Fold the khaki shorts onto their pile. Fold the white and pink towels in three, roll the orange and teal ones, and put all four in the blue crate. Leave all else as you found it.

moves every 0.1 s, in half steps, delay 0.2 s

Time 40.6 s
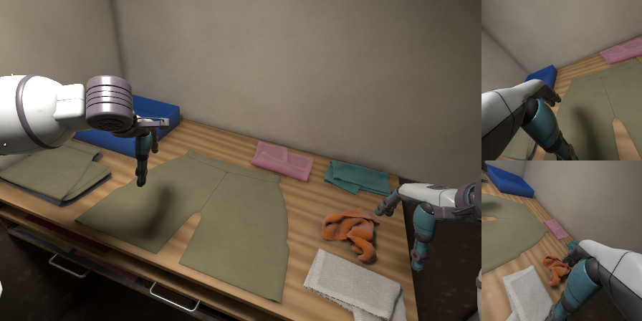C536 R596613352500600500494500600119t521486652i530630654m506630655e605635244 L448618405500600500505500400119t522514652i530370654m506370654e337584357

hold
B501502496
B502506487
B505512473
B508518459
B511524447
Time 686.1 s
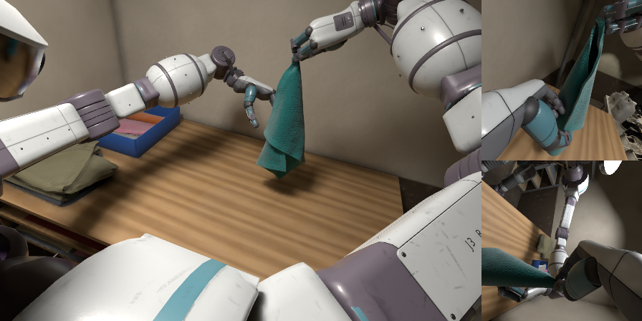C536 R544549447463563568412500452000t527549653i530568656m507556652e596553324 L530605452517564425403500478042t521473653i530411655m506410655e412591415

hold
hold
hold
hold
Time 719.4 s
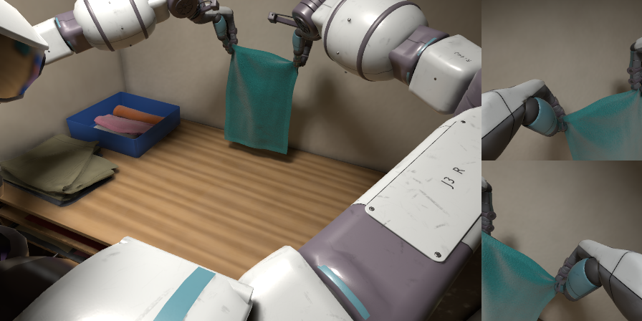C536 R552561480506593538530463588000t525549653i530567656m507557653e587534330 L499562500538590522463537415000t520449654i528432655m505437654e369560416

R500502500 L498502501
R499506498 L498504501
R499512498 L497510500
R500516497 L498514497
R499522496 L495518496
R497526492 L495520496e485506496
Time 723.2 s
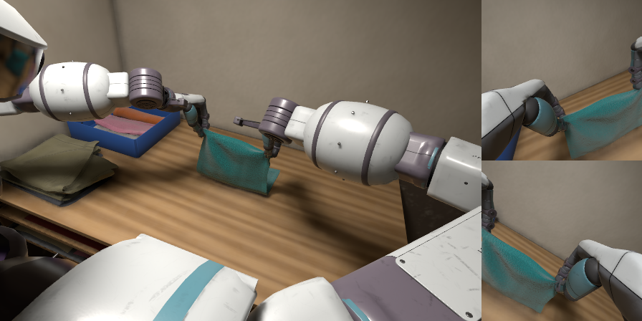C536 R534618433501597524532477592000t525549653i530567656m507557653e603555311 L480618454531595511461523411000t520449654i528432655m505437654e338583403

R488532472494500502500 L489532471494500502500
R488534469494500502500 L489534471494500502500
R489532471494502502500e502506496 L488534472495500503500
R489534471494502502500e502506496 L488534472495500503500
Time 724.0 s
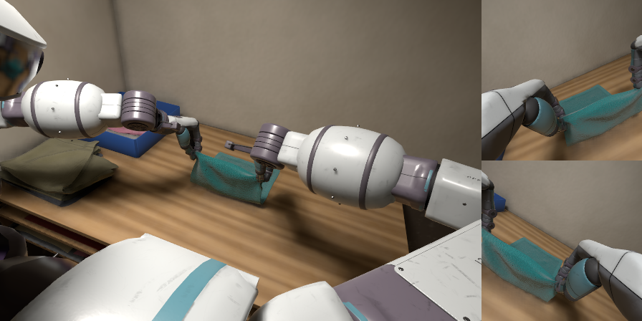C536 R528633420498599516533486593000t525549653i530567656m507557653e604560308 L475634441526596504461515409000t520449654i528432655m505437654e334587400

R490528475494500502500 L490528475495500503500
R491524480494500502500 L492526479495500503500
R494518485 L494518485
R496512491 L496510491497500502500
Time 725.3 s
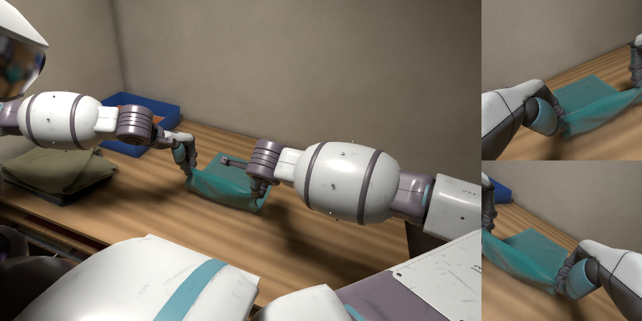C536 R525642412496599511533491594000t525549653i530567656m507557653e605564307 L472642433524597499460508409000t520449654i528432655m505437654e332589398

R493516483492500503500 L491516484492500503500
R493520483491500504500 L494520487491500504500
R494520487488500504500 L495520489489500505500
R494520492486500505500e496494512 L497520495489500508500
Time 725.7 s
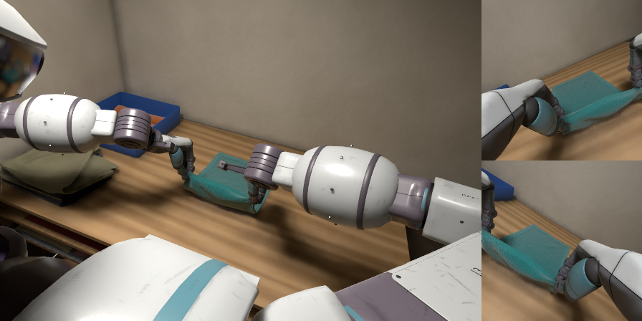C536 R524645408495600507533495594000t525549653i530567656m507557653e605565307 L470645429522597496460505408000t520449654i528432655m505437654e331590397

R495520493486500505500e495492513 L497522500487500509500
R498524497480502507500 L500524503481500511500
R499524498474500508500 L503524508478500513500
R500526503474500508500 L505526511476500515500e535494522
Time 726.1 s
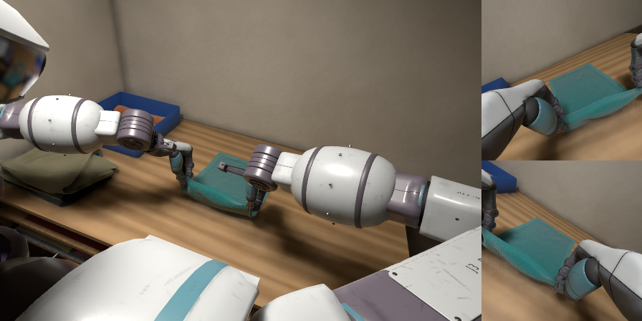C536 R522649405492600498533504594000t525549653i530567656m507557653e604565309 L469650427517598488460496408000t520449654i528432655m505437654e332591398

R500524507477500509500 L505524514478500513500e534492520
R503522510479500508500 L504520517481500511500
R504520512480500507500 L506520518483500510500
R505520514483500507500 L507520520484500509500
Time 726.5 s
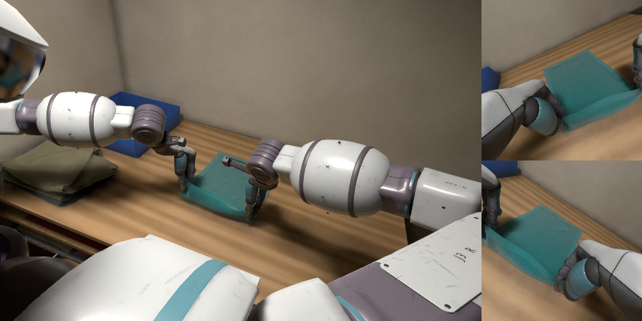C536 R522654405487598483532520592000t525549653i530567656m507557653e602565313 L469654428509596474461479410000t520449654i528432655m505437654e339590402

R506518515485500506500 L508518521486502508500
R506516515486500505500 L509516520489502508500
R505512514488500504500 L508512519490500507500
R505506511492502503500e493498515 L504506512493500505500
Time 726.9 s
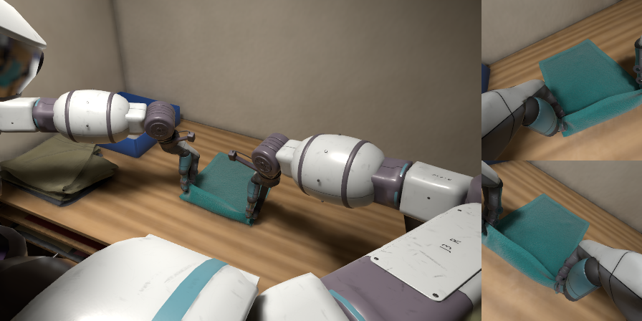C536 R522658407482594470531535589000t525549653i530567656m507557653e599566318 L470658432503592462463465414000t520449654i528432655m505437654e346591405

R503504508e496496508 L502504506495500503500
R502502503498500501500 L501502502
hold
hold
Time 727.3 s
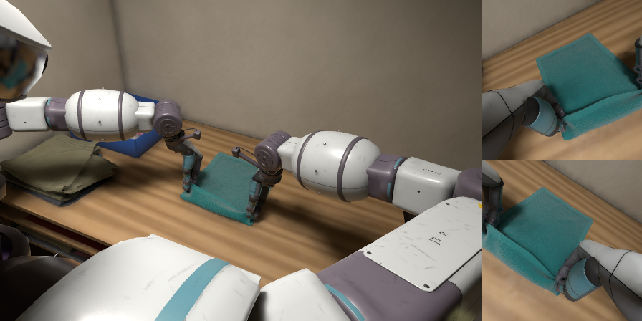C536 R523661410479590463530542585000t525549653i530567656m507557653e598566321 L471661435498589455464458417000t520449654i528432655m505437654e350592407

hold
R500498500
R500500500502500499500t500529487i499476490m500495497 Lt505466485i501523490m502509495
R501500502t498513494i499491495m499507500 L500500503503500500500t503485493i501509495m501498498
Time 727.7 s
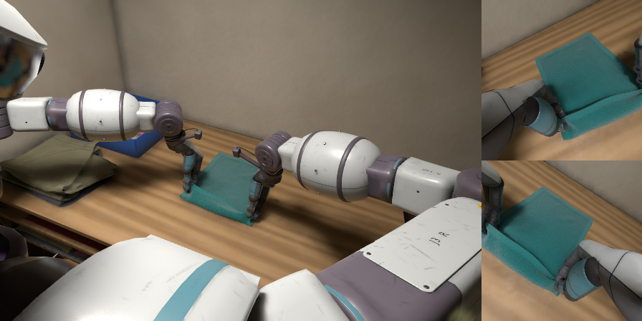C536 R524661410479590462530543585000t525549653i530567656m507557653e598566321 L471661435498589455464458417000t520449654i528432655m505437654e351591407

R502500503503500498500t497491500i501512500m499521502 L502500506504500499500t502510499i503488500m501486500
R503500508503500498500t498482500i502518499m500528502 L503498508504502499500t502520500i503482501m501479501
R503500508506500498500t497479501i501518499m500525502 L503498508506502501500t501523500i502482500m501482501
R503498508506500498500t499486501i500511499m500513500 L505498507507500500500t500516500i501490499m500488500
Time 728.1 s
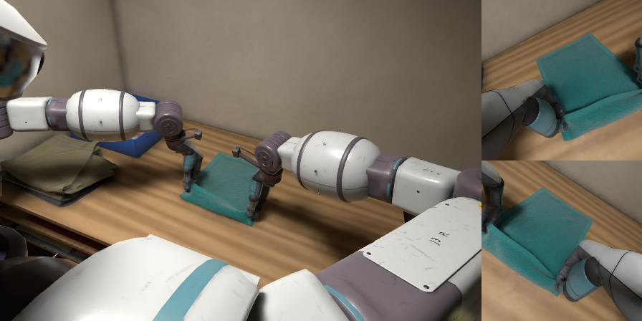C536 R524661410480591464530541586000t524549652i529570655m506563652e598566321 L472661435498590457464459416000t521450653i528430654m505433654e351591407

R503498505506500498500t500495501i500503500m500503501 L505500507507500500500t500505500i500498499m500496500
R502498506506500498500m500499500 L503498505507502500500m500499500
R502500506506500498500t500501500 L502498506507502500500
R502498506506500498500 L501498504507500500500i500501500
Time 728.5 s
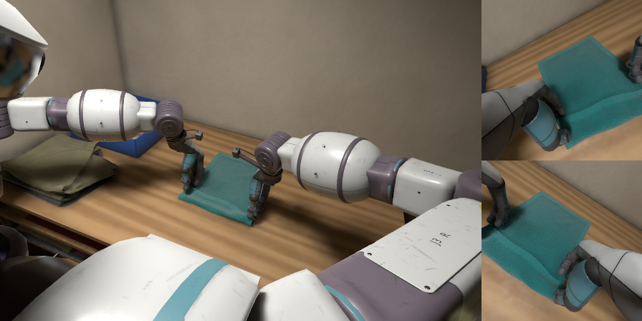C536 R524660412481593467531537588036t521530653i530586654m506587654e598566321 L472661437498592461464463415036t522471653i530414654m506414654e351591407

R501498504506500498500 L502500503507500500500
R501498504506500498500 L502498503507502500500
R502500503505500497500 L502498503506502501500
R502498503505500497500 L501498504507500500500
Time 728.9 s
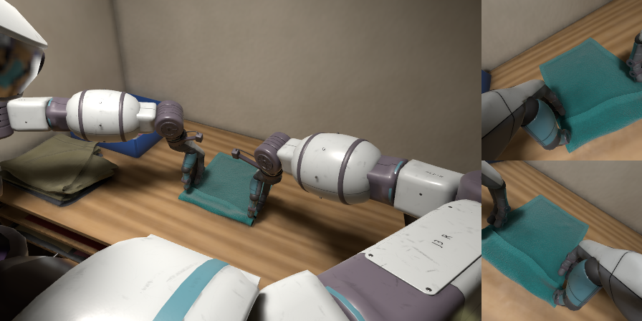C536 R525660413482594471531533589034t521531653i530585655m506585654e598567320 L473660438498594466463467413035t522470653i530415655m506414655e351591407

R501498502506500498500
L501498502504500499500
R500500500502500499500
R500500500502500499500
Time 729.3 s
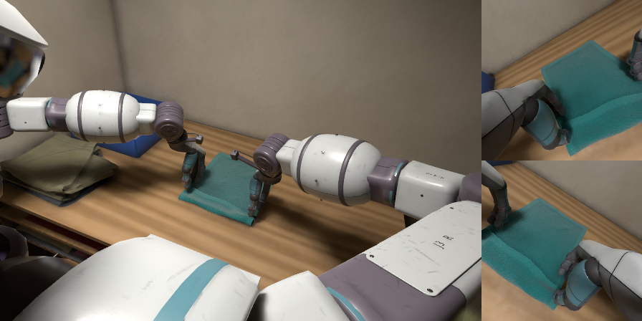C536 R525660414484596475532529590034t521531653i530585655m506585654e599567319 L473660439497595470462471412035t522470653i530415655m506414655e351591407

hold
hold
hold
Rt500502500i500497500m500498500 L503500498504504499500t500497500i500503500m500503500e500494503
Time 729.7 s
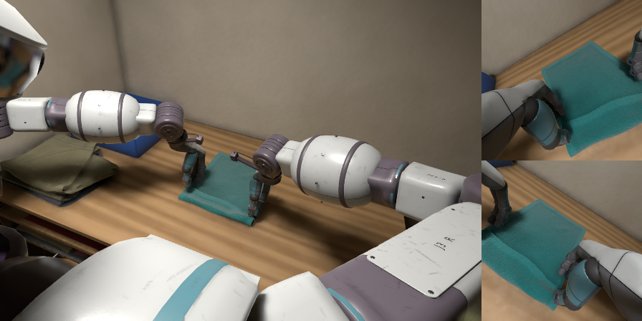C536 R525660414484596476532528591034t521531653i530585655m506585654e599567319 L473660439497596471462472412035t522470653i530415655m506414655e351591407

Rt500505499i500496499m500499500e500494503 L508498494510506497500t500494499m500502500
Rt500501500i500498500 L515498490518510494500t500498500i500501500
Rt500502500i500498500 L520494486523512494500t500497499i500502499m500501499
Rt501508498i500494499m500497499 L517496483524514493500t499501500i500500501m500501500
Rt500501500i500499500m500499500 L517496486524512493500i500500501
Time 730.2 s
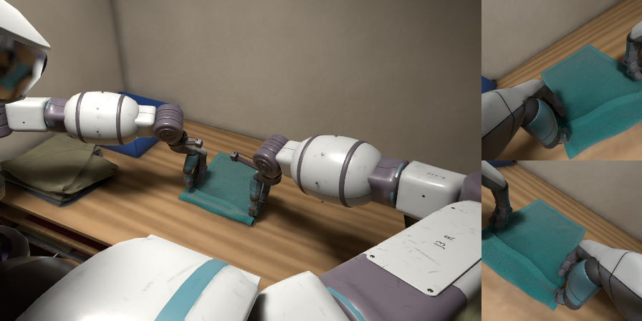C536 R525660414484596476532527591030t521533653i530582654m506584654e599566319 L474660439498597476459477412029t522466653i530417655m506416655e350591407

R497498502503500498500t500498500i500502500 L511498487520508493500i500499500
R490498503508498497500 L505498487517506493500
R482496503514496492500t500497501 L496498483514504492500
R478494503522496489500 L488496476513502494500
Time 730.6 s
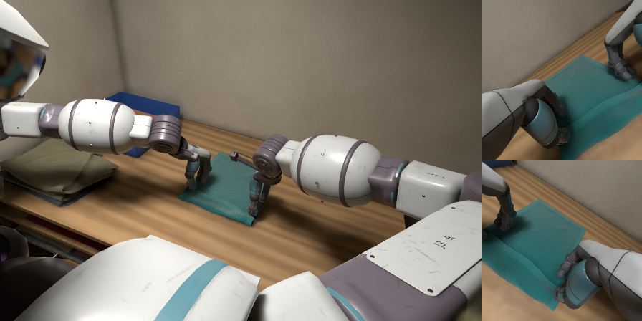C536 R525660414485596477532527591025t522536652i530581654m506583654e599566319 L479659436502600494450496413029t521466653i530417655m506417654e348593406

R475492503524496488500 L485496469513500494500e475504486
R477494502522496489500 L485498464510500493500e475504486
R483496500520496491500 L483504463508500494500e474508484
R486498498517498493500 L483512463508500494500e476516483
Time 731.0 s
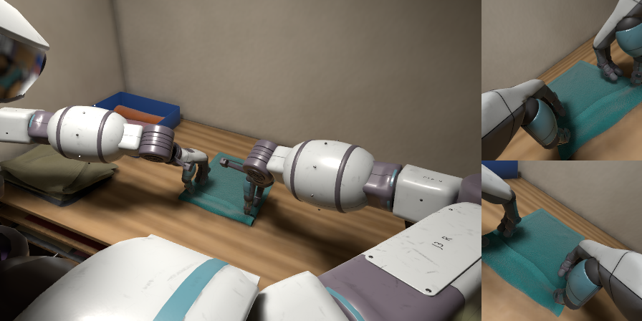C536 R522659415490599488531514594030t521533653i530583654m506583654e599567320 L477658433506600503449506414029t521467653i530417654m506417655e344594403

R490496493515498494500 L488518472507500495500
R490496483514500495500 L492522481503500498500
R489496474512500496500 L496520491
R488498472510500497500e505508487 L499514496
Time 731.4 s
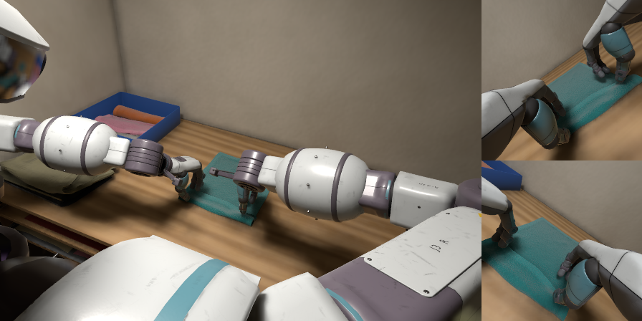C536 R518658416497600503529498596030t522533653i530583654m506583654e599570319 L474660425511599510449514415029t521467653i530417654m506417655e339597400

R487506468510500497500e505510489 L500508500
R484512467509500496500
R488520472508500497500
R493518483
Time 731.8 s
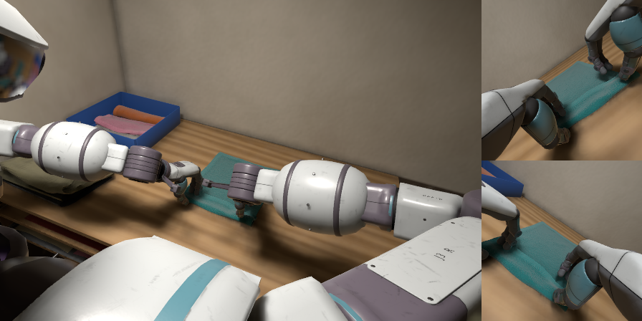C536 R516657410499599512529489595030t522533653i530583654m506583654e600572316 L474663424511599511449515415029t521467653i530417654m506417655e338598399

R499520491
R500516497
hold
R500502500
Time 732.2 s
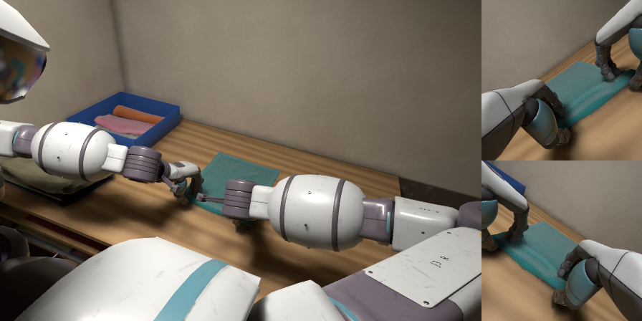C536 R514661406501599516529485595030t522533653i530583654m506583654e601576315 L473663424511599511449515415029t521467653i530417654m506417655e338599399

hold
hold
R500508500 L500508500
R500516500 L500516500
hold
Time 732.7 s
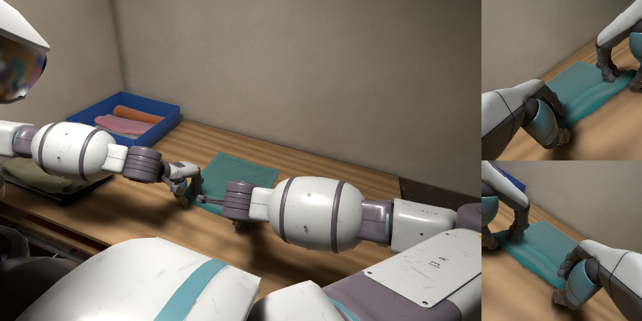C536 R514662406501599515529485595030t522533653i530583654m506583654e601577315 L473663424511599511449515415029t521467653i530417654m506417655e338599399

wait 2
Lt501501501
R501504502t500504500i500497500m500497500 L501504502t500498500i500502500m500504500
R501504504t500505500i500496500m500496500 L502504503t500496500i500504500m500505500
R502502506i500496500m500496500 L502504506t500495500m500505500
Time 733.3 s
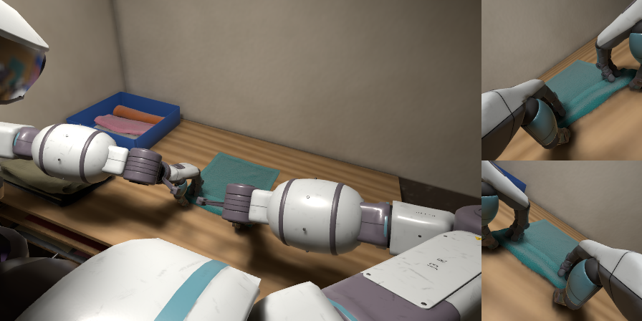C536 R514664406501599515529485595029t521533653i530583654m506583654e600578315 L473664424511599511449515415029t521466653i530417654m506417655e338600399

R503502508t500505500i500495500m500496500 L503504508i500504500m500505500
Rt500504500i500495500m500496500 L503502508t500496500i500504500m500505500
R502500506t500504500i500496500m500496500 L503502508t500496500m500505500
R503498508t500504500i500495500m500496500e498490504 L503502508t500496500i500504500m500505500
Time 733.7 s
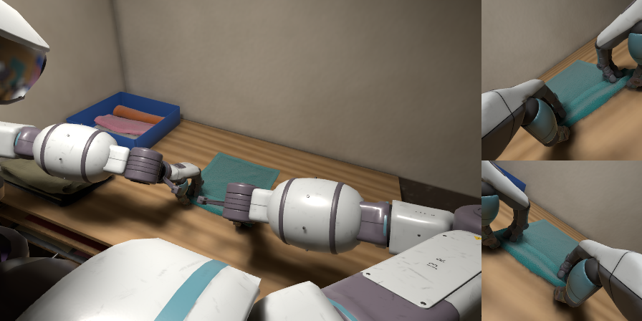C536 R514664407501599515529485595020t522538653i530578654m506579654e600578315 L474665424511599511449515415020t521462653i530421654m506423654e339600399

R503498508497500500500t500505500i500495500m500496500 L502500506498500501500t500496500i500504500m500505500
R503498508i500495500m500496501 L502498506t500495500m500505500
R502500506496500501500t500505500i500495500m500496501 L503500508497500502500t500495500i500504501m500505500
R505498507497500502500t499505500i500495500m500496500 L503500508497500502500t500495500i500504501m500506500
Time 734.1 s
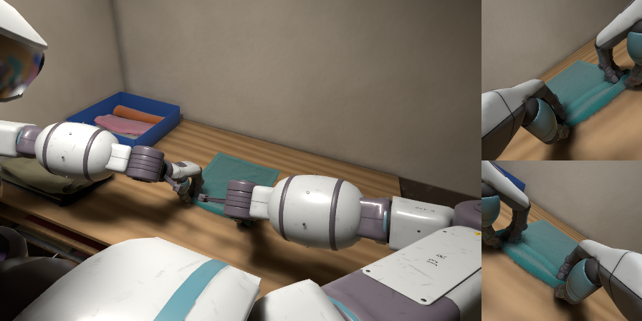C536 R515663408501599515529485595010t522543653i530573655m506574654e600576316 L475664426511599510449514415011t522459653i530426654m506428655e339599399

R503498505497500502500t499505500i500494500m500495500 L502498506497500502500t499494500i500505500m500506500
R502498503496500501500t499506500i500494500m500494500 L501498504497500502500t499494499i500507499m500506499
R501496504496500501500t500508499i500493499 L501498504497500502500t499493499i500507499m500506499
Rt500503498i500493498m500494499 L501500504497500502500t499497499
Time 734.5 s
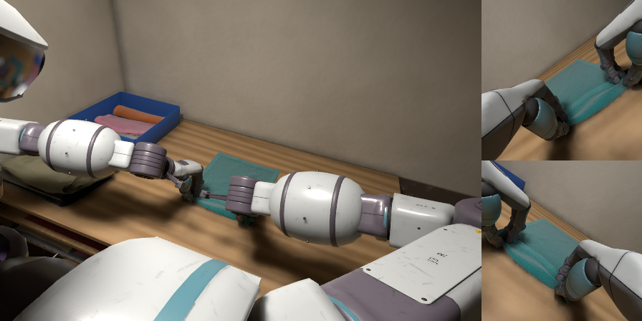C536 R515663409500599512529488595003t522546654i530569655m506569655e600576316 L475664427509599508449512415002t522455654i530430655m506433655e340598400

R501500502498500501500t500509498m500498499 Li500507499
Rt500514496i500491497m500497498 Lt499492498i500505498
Rt501519495i499489497m500496498 L500500500t500487496i500507497m500504497
Rt501519494i499488496 Lt500482495i499509496m500506497
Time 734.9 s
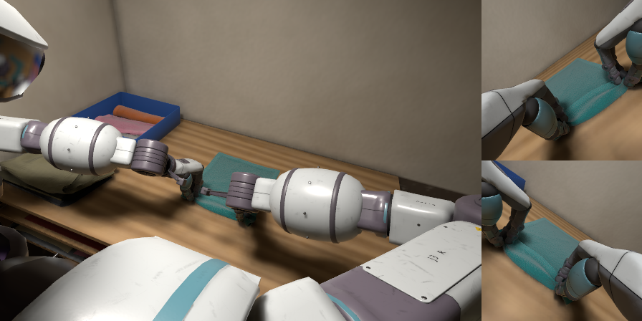C536 R516662409499599510529491595000t522545655i530566656m506565655e600575317 L475664427508600506449509415000t522456655i530435656m506437656e341598401

hold
Rt501519494m501496498
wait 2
R501498502498500501500 L500498500498500501500
R501496502496500501500 L500496503497500502500
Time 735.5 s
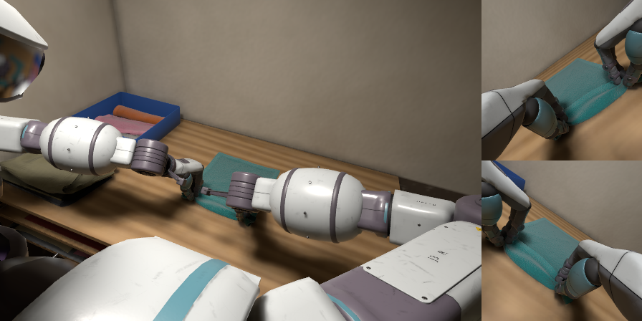C536 R516662409499599510529491595000t522546655i530566656m506564655e600575317 L475663427508600506449509415000t522453654i530434655m505437655e341598401

R502490506494500502500 L502490506495498503500
R503486508490500503500i499488496 L503486508491498504500e512480514
R505482511486500505500 L505482511487500506500
R505480514485500506500 L506480513486500508500
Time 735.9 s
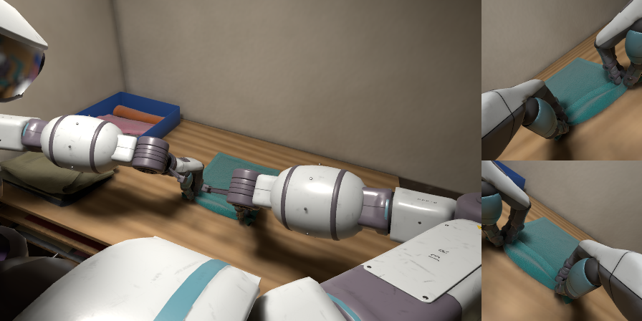C536 R516661410498600508529493595000t522546655i530566656m506564655e600573317 L475662428506600504449507414000t522453654i530434655m505437655e342597402

R506482515485502506500i499488496e494470512 L508480514484498509500
R507484517483502507500t501520494m500496498e493470515 L507484517483498507500
R508486519481502508500e493476515 L508484519483498507500
R509490520481504508500e493484515 L508492519481496508500
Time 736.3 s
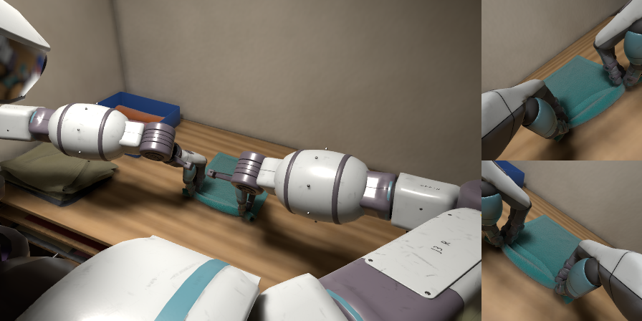C536 R517658412495600497530504595000t521546655i530565656m506564655e599568319 L476659430501600494450496414000t522454654i530434655m505437655e346592405

R511488522484504509500e490484514 L512488524481496508500
R511492522483504510500 L511492522480496507500
R511498522483504510500 L511500522480496507500t501483494
R510500525483504510500 L509502523483496507500
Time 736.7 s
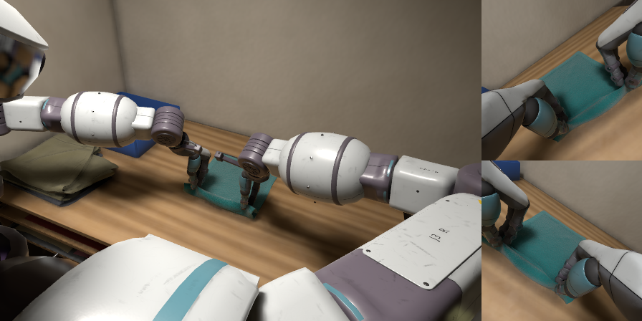C536 R518655415489598485531518593000t521546655i529565656m506564655e597564322 L478656433496598481452482414000t522454654i530435655m505438655e351589408

R510506525484504509500 L509504523483496507500
R512510524484504509500 L509508523483496507500t501483495
R512512521484504509500 L511512522482496506500
R511512522483504510500 L509512523482496506500
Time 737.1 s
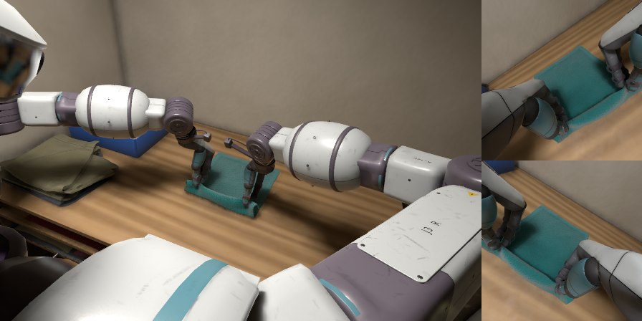C536 R520655420481594472532532589000t521546655i529565656m506564654e595564326 L479656437492594468456468416000t522454654i529435655m505438655e358588410

R509514520483504510500 L508514521483496507500
R508514519484504509500 L507516520483496507500
R509514516486504508500e485508523 L507516517485496506500
R509516513487504506500 L505514514486496505500
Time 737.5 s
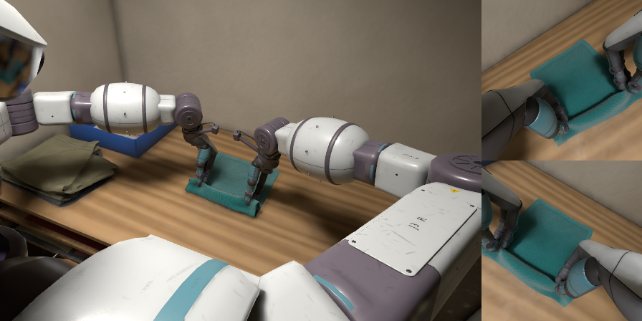C536 R522657423475589463532544584000t521545655i529565656m506563654e592567330 L481658441490589457459456420000t522453654i529435655m505438655e365589412

R506512508491504504500 L504510509491498504500
R502506506495502503500 L502506506494498502500
L501502502i500510497e507494503
R500502500 L500502500
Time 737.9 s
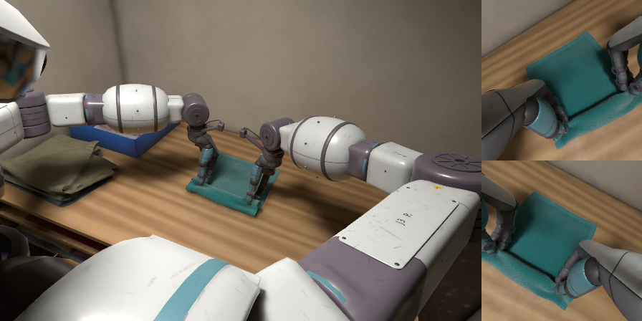C536 R523660426469583454531554578000t521545655i529565656m506563654e589569334 L482661444487583446463446424000t522453655i529435655m505438655e371591414

Lm501506497
hold
hold
hold
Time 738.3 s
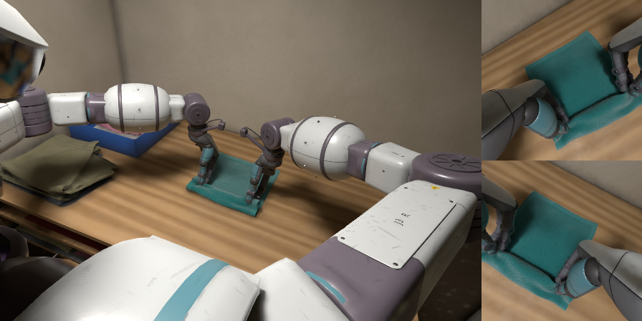C536 R523661427468582454531556577000t521545655i529565656m506563654e589570335 L483661445487582445464444425000t522453654i530436655m505438655e372590414

R498498497505498497500 L500498497506502498500
R497496492511496492500t502515495i500493497m500500499 L499498496514504495500t501488496i499505498m500501499
R497494492521494488500t501502497i501505499m500510500 L498496497523506494500t500501498i500493500m500491500
R498496497527494486500t501491498i500515500m500517500 L499498498527506490500t500511499i500484501m500486500
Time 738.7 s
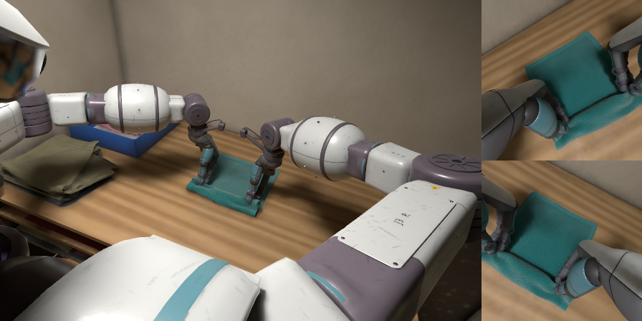C536 R523661426469583454531554578000t521545655i529565656m506563654e589569334 L483662444487583446464446424000t522453654i530436655m506438655e371590414

R498498501527494486500t501488498i500517500m500516500 L502498499529506489500t500514499i500487499m500481500
R500500503527494486500t500486499i500518499m500511500e511488485 L501502502529506489500t500513500i500486499
R500500503527494486500t500493500i500507499m500505501 L502500503531506488500t500506500i500494499m500493500
R500500503527494486500t500498500 L502500503528506488500
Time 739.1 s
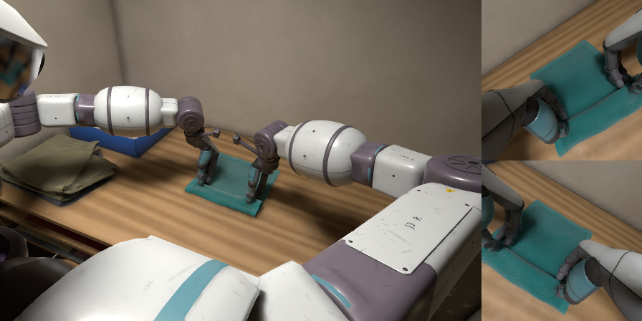C536 R523660426477591466532540586011t521543653i530572655m506575654e592567330 L483661445490591460458460418010t522457653i530427656m506428655e365590412

R501502502524494488500t500501501i500498500 L501498502523504491500
R502500503519496492500 L502500503517504493500e484500494
R503500505511498495500t500501500 L503500505513502494500
R502502506507498495500 L503502508508502497500
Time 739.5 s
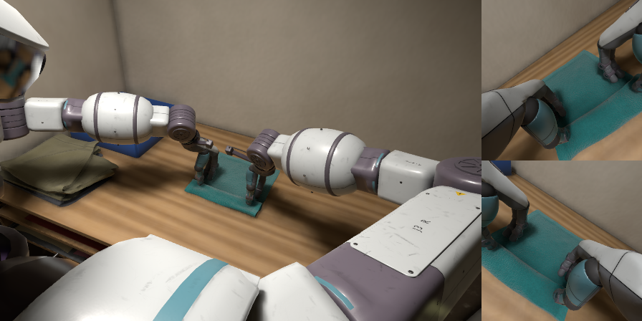C536 R524660428488598484531519593030t521533653i530583654m506583655e594566327 L483661446496598480452481414028t522467653i530418654m506418655e359592410

R500502507505498497500 L502504506506502498500
R502502506503500498500 L501502504
R502500503504500499500 L501500502503500498500
L501498502503500498500
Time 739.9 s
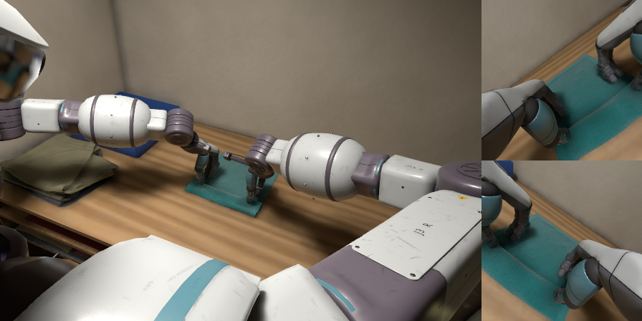C536 R524661429493599492530510595028t522534653i530582655m506583655e595567327 L484662448499599489450490414028t522467653i530418654m506418655e357592410

R500500500502500499500
L501500502
hold
hold
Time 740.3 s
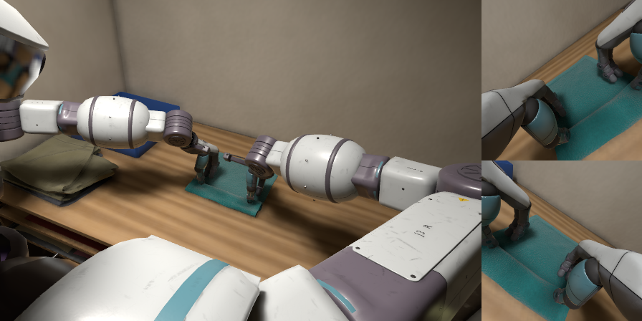C536 R525660430493600494530508595028t522534653i530582655m506583655e595568326 L484661448500600491450493414028t522467653i530418654m506418655e357592409

Rt500498500i500502500m500502500 L500494500504500499500t500501500i500499500m500499500
L500486500508502497500t500502500i500498500m500498500
L499480496513502494500
L495482493516502491500
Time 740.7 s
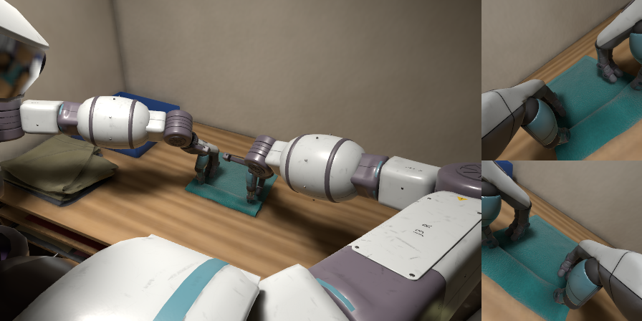C536 R524661430493600494530508595028t522534653i530582655m506583655e595568326 L484662448500600492450493414028t522467653i530418654m506418655e356592409

L490488483514500492500
L486494473513500494500
R500494500503500498500 L485498464511500495500e471504486
R500488500508498497500 L482500461508500494500
